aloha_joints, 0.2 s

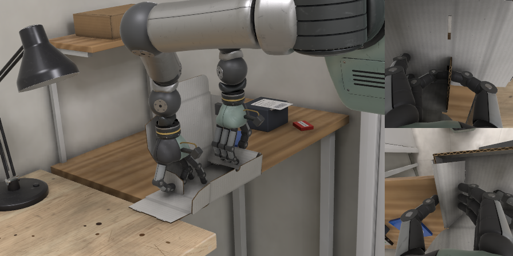R joints 89 23 -112 90 -70 -6 67, 540 -137 52, 5 -7 -100, 1 100 -7, 35, tips 0 -27 145, 23 26 146, 0 26 146, -23 25 147. L joints 87 10 -119 70 -58 8 60, 581 59 10, 0 -5 -100, 5 100 -5, 0, tips 0 10 127, 23 -80 144, 0 -5 130, -23 -81 144. Torso joints 873. Base. Camera -353 1012 616, 64 -70 -32, -75 -66 -6
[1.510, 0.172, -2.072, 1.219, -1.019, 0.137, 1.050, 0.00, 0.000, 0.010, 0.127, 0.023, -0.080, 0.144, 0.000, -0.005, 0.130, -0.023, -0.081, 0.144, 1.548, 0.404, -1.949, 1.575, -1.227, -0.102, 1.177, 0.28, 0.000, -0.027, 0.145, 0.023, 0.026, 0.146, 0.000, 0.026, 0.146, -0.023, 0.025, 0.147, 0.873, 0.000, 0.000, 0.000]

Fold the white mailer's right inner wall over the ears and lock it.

[1.493, 0.151, -2.085, 1.187, -1.020, 0.140, 1.047, 0.00, 0.000, -0.005, 0.118, 0.023, -0.078, 0.145, 0.000, 0.019, 0.110, -0.023, -0.078, 0.145, 1.527, 0.365, -1.972, 1.528, -1.237, -0.118, 1.174, 0.23, 0.000, -0.022, 0.145, 0.023, 0.029, 0.146, 0.000, 0.024, 0.146, -0.023, 0.020, 0.147, 0.872, 0.000, 0.000, 0.000]
